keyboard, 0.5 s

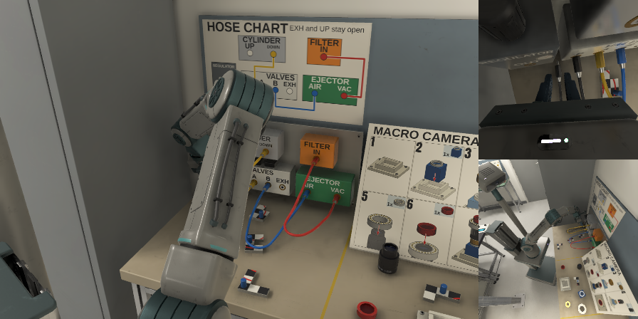R -66 588 1064, 34 89 30, 85 -16 -50, 21. Base. Camera 1490, -2 43 90, 100 4 0

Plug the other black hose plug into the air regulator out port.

> d9 f30 w7 i1 q1
